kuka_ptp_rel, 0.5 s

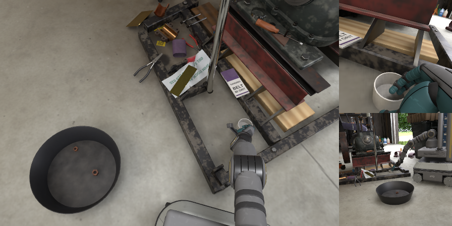R joints -5 104 -12 48 -144 18 -141, 635 -39 42, 43 31 -85, 59 -81 0, 34, tips 13 19 104, 17 60 106, 4 70 105. Torso joints 24. Camera 90 177 1084, 46 10 -88, 26 -97 2

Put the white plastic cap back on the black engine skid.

PTP_REL {A1 2.23, A2 -23.04, A3 3.50, A4 28.28, A5 -11.04, A6 5.66, A7 4.65}
GRIP(30.1)
SET_middle({middle_x 0.0, middle_y -7.1, middle_z 0.1})
SET_torso({t1 -2.2})
